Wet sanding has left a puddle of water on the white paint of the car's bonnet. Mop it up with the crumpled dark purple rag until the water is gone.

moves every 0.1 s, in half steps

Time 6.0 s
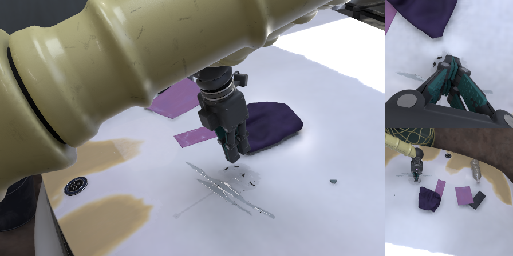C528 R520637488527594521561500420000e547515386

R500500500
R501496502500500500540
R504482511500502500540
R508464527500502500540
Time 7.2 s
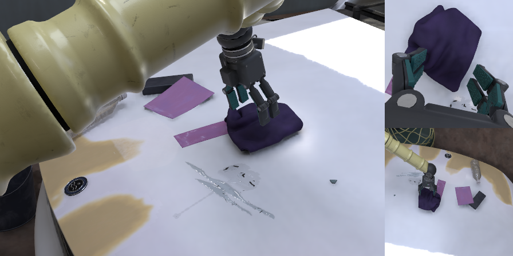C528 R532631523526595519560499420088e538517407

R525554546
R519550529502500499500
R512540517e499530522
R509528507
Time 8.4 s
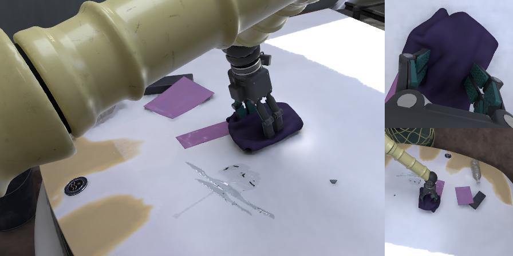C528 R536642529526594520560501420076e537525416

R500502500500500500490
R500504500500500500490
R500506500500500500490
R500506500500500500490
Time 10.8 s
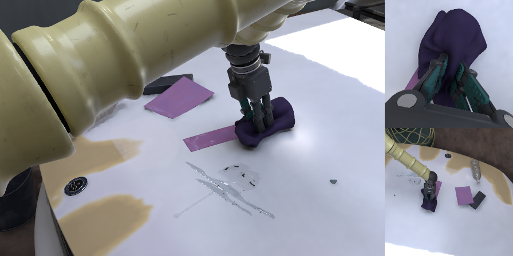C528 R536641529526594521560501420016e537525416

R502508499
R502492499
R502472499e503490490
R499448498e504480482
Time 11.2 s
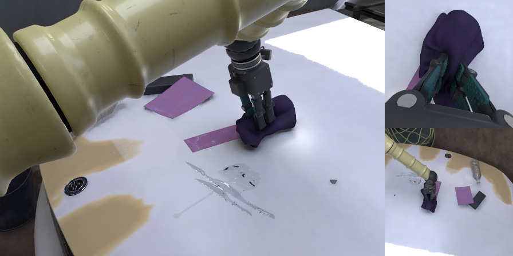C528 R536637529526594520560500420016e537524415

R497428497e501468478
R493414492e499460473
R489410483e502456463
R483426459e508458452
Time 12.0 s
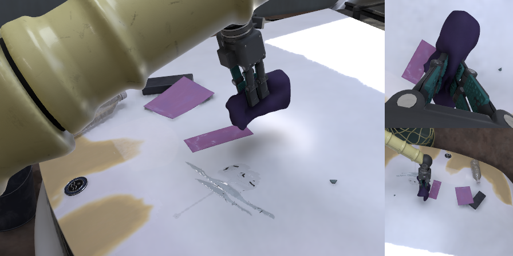C528 R528616509527594521560501420016e541509394

R464528413e518498449
R467542421e517506460
R470554430e516516475
R478564446e513518489
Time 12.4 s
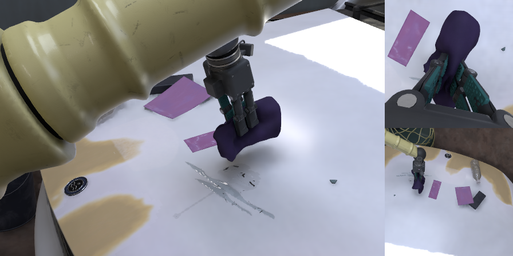C528 R522625493527594521560501420016e545510385

R484564463e508522505
R490556478e505522513
R493544488e504518511
R495524493e501510508
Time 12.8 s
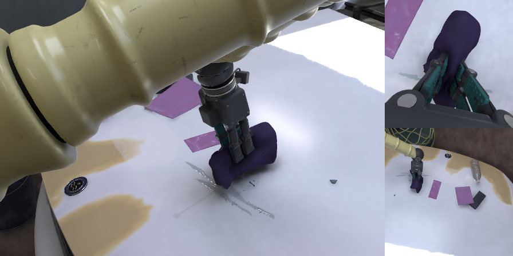C528 R520637488527594520560500420016e547514387

Re501504502
R497500499499500498500
hold
hold
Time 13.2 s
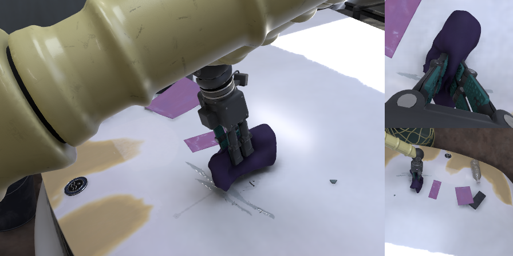C528 R520637488527594520560500420016e546515387

hold
R501502497
R504518494
R506536487
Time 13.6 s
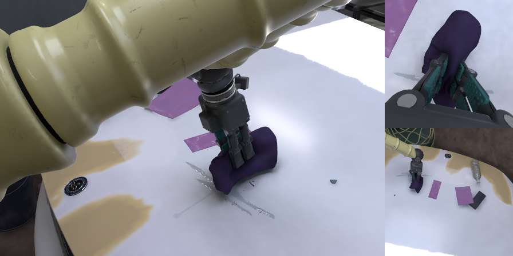C528 R520640487527594520560500420016e547515387

R511540477
R517532466
R525518452498500501500
R529510445
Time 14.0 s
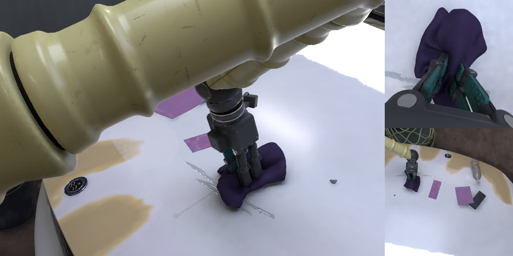C528 R525645479527594520560500420016e549518383

R531506440498500501500
R533504439
R532506437
R529506440498500501500
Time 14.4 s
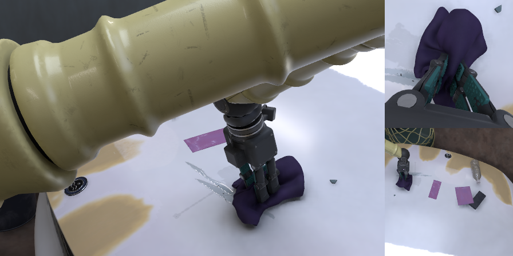C528 R531646466526594520560500420016e554520367

R525506440
R520508439
R511508443
R501508451
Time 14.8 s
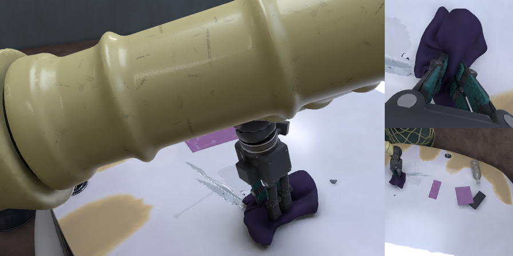C528 R535647454526594520560501420016e556524352

R484508474496502501500
R471506498
R460506523
R455504540
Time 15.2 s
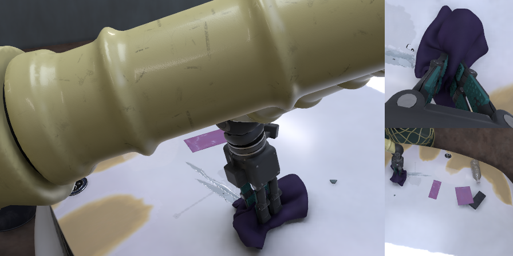C528 R529647455526595519559500419016e556522354

R454504549
R455504553500500500500
R456504554503506501500
R457504556505514502500
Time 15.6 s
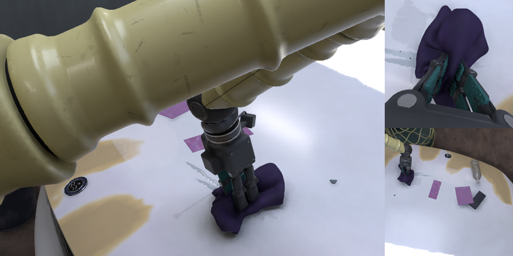C528 R519647466526595519557501418016e552517372

R457502558506518504500
R457504558506518504500
R457504558506520504500
R457502558508520504500
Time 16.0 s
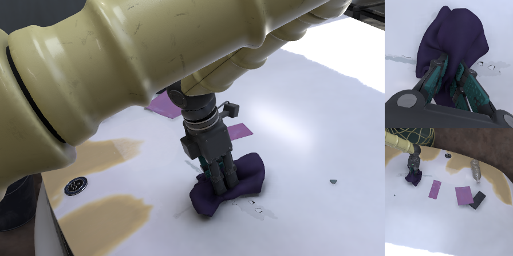C528 R511647477526595519545505411016e547515388

R457502558508520504500
R457502558508520504500
R457502556506520504500
R457500556506520504500
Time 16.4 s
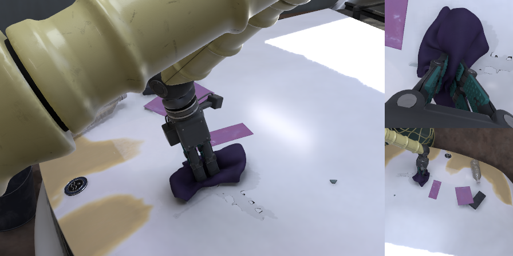C528 R502647489527595519532510406015e540515402

R465500549508520504500
R471500538508518504500
R484502521505512502500
hold
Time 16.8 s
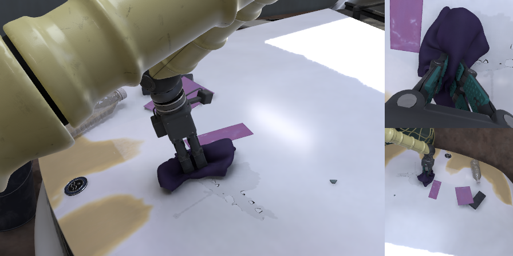C528 R497647495527594520523514404015e536515410

R499500503
hold
hold
hold
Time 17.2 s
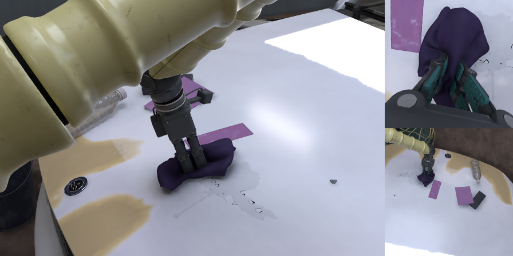C528 R497647496527594520523514404015e536515410

hold
hold
hold
hold
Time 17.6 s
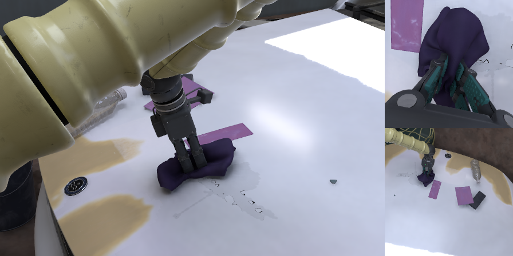C528 R497647496527594520523514404015e536515410

hold
hold
hold
hold
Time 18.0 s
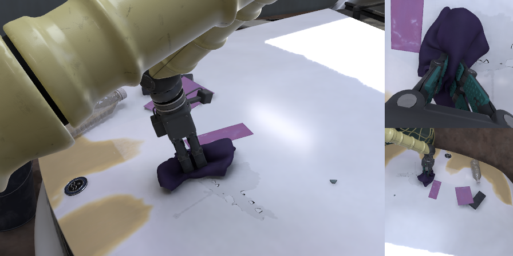C528 R497647496527594520523514404015e536515410

hold
hold
hold
hold
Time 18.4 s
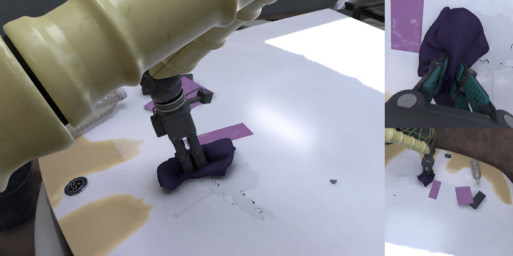C528 R497647496527594520523514404015e536515410

hold
hold
hold
hold
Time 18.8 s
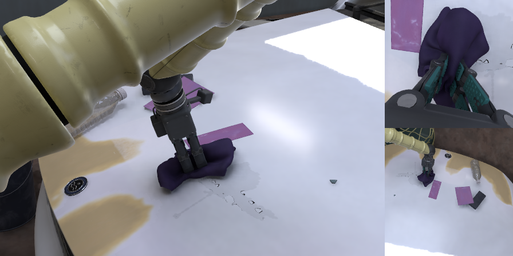C528 R497647496527594520523514404015e536515410

hold
hold
hold
hold
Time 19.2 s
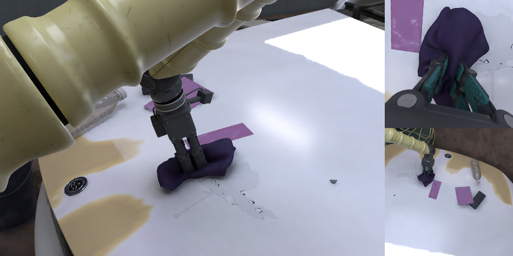C528 R497647496527594520523514404015e536515410

hold
hold
hold
hold
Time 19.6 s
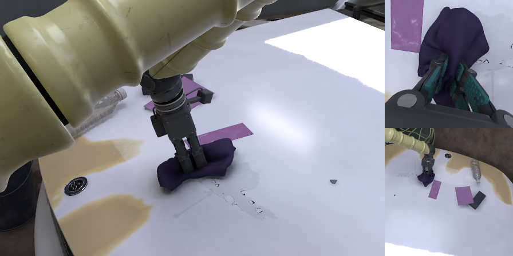C528 R497647496527594520523514404015e536515410

hold
hold
hold
hold
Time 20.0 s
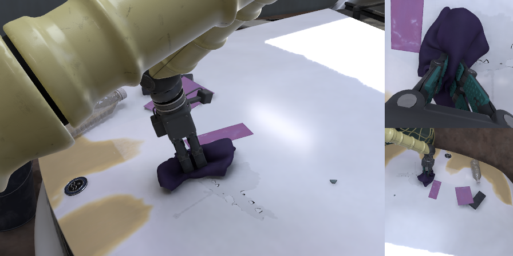C528 R497647496527594520523514404015e536515410

hold
hold
hold
hold
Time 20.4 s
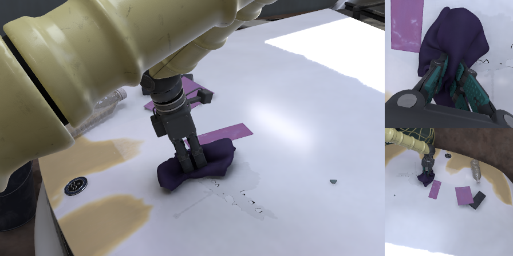C528 R497647496527594520523514404015e536515410

hold
hold
hold
hold
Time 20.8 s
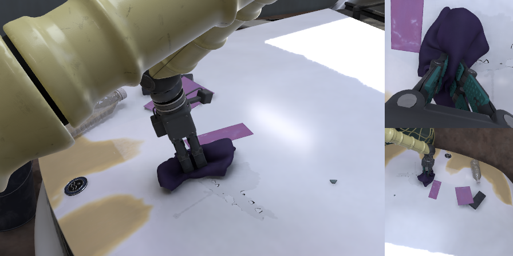C528 R497647496527594520523514404015e536515410

hold
hold
hold
hold
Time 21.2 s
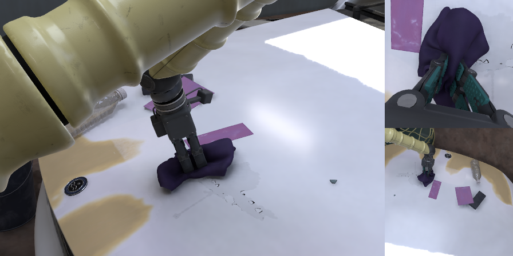C528 R497647496527594520523514404015e536515410

hold
hold
R497502499
R483506495
